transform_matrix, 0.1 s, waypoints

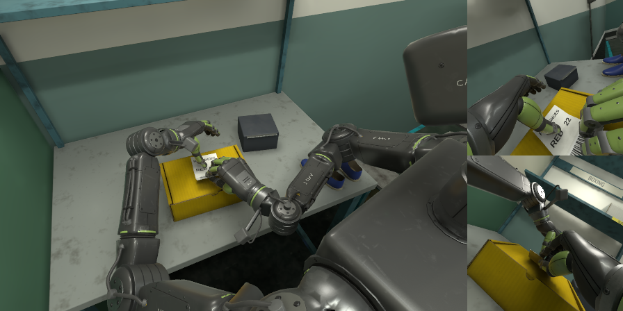R 448 72 109, 79 15 -59, 58 9 81, 0, tips 16 40 124, 21 53 125, 4 49 122, -12 51 121, -28 50 109. L 540 22 111, -9 -46 -88, -56 76 -34, 90, tips 17 5 124, 21 -99 125, 4 -99 126, -12 -100 122, -27 -96 106. Base. Camera 37 305 657, 57 -42 -71, -59 -81 1
right matrix: -0.173 0.582 0.794 0.448 0.985 0.092 0.147 0.072 0.013 0.808 -0.589 0.109; gripper: 0.000; thumb: 0.016 0.040 0.124; index: 0.021 0.053 0.125; middle: 0.004 0.049 0.122; ring: -0.012 0.051 0.121; little: -0.028 0.050 0.109
left matrix: -0.825 -0.559 -0.088 0.540 -0.464 0.757 -0.461 0.022 0.324 -0.339 -0.883 0.111; gripper: 0.090; thumb: 0.017 0.005 0.124; index: 0.021 -0.099 0.125; middle: 0.004 -0.099 0.126; ring: -0.012 -0.100 0.122; little: -0.027 -0.096 0.106
base: 0.000 0.000 0.000

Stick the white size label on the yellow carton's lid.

right matrix: -0.174 0.582 0.794 0.448 0.985 0.093 0.148 0.073 0.012 0.808 -0.590 0.109; thumb: 0.016 0.050 0.121; index: 0.020 0.044 0.122; middle: 0.004 0.048 0.122; ring: -0.013 0.051 0.121; little: -0.027 0.050 0.109
left matrix: -0.821 -0.564 -0.088 0.539 -0.468 0.753 -0.463 0.022 0.327 -0.339 -0.882 0.101; thumb: 0.015 0.005 0.125; little: -0.028 -0.099 0.104
